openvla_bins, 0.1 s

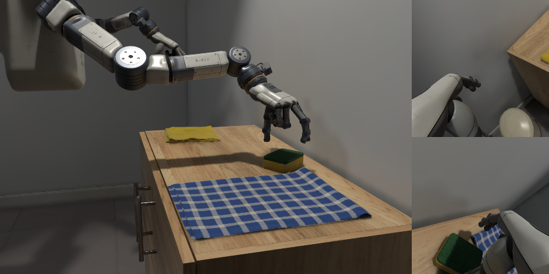R 192 0 908, 13 98 14, 74 0 -67, 88, tips 15 -5 124, 24 98 125, 7 98 125, -10 40 66, -21 39 59. L -141 -272 1466, 4 97 26, -100 5 -3, 96, tips 15 12 123, 24 -106 124, 7 -106 125, -9 -41 66, -21 -39 59. Camera 309, 0 -97 -25

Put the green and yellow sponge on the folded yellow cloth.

128 135 132 128 126 128 234 128 128 128 128 128 128 128 128 128 128 128 128 128 128 128 128 128 128 128 128 128 255 128 128 128 128 128 128 128 128 128 128 128 128 128 128 128
